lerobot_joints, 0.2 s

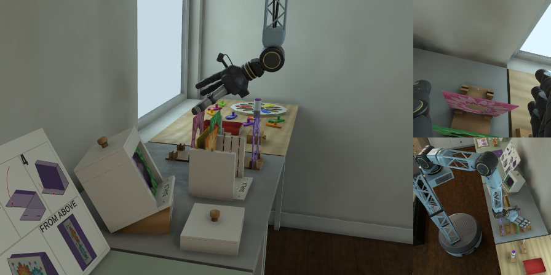R joints 55 76 -5 100 -40 -54 88, 569 -572 210, 77 -28 -57, -25 -96 14, 152, tips 0 -95 175, 30 92 177, 0 92 177, -30 93 177. Torso joints 854. Camera 766 1013 533, -13 -95 -27, -99 13 4
{"j1.pos": 54.9, "j2.pos": 76.0, "j3.pos": -4.6, "j4.pos": 99.6, "j5.pos": -40.0, "j6.pos": -54.5, "j7.pos": 88.1, "grip.pos": 100, "thumb_x.pos": 0.0, "thumb_y.pos": -94.9, "thumb_z.pos": 175.0, "index_x.pos": 30.3, "index_y.pos": 92.1, "index_z.pos": 177.3, "middle_x.pos": 0.0, "middle_y.pos": 92.3, "middle_z.pos": 177.0, "ring_x.pos": -30.3, "ring_y.pos": 92.5, "ring_z.pos": 177.3, "t1.pos": 854.0}

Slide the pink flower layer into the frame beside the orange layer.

{"j1.pos": 54.9, "j2.pos": 76.2, "j3.pos": -4.7, "j4.pos": 99.3, "j5.pos": -39.7, "j6.pos": -54.5, "j7.pos": 87.9, "grip.pos": 100, "thumb_x.pos": 0.0, "thumb_y.pos": -95.2, "thumb_z.pos": 174.6, "index_x.pos": 30.3, "index_y.pos": 92.0, "index_z.pos": 177.7, "middle_x.pos": 0.0, "middle_y.pos": 92.4, "middle_z.pos": 176.9, "ring_x.pos": -30.3, "ring_y.pos": 92.5, "ring_z.pos": 177.4, "t1.pos": 854.1}
